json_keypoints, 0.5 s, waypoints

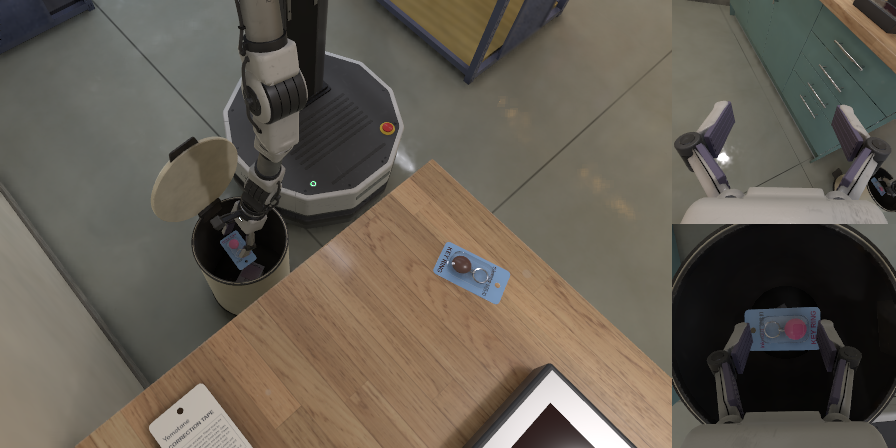R 210 -450 347, -4 -45 -89, -100 7 1, 66. L 579 316 962, 78 -53 -32, -46 -84 28, 96. Camera 710 -659 1593, -27 32 -91, 67 74 6
{"right": {"points": [214.8, -396.2, 454.3, 252.8, -453.1, 346.7, 166.5, -446.6, 347.6]}, "left": {"points": [485.2, 380.1, 1000.3, 552.3, 267.2, 977.9, 605.9, 364.9, 945.9]}}

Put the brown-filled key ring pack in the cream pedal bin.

{"right": {"points": [215.6, -396.7, 453.8, 260.8, -453.1, 346.2, 162.6, -446.3, 346.3]}, "left": {"points": [485.7, 380.3, 999.7, 552.9, 267.4, 977.4, 606.5, 365.2, 945.4]}}
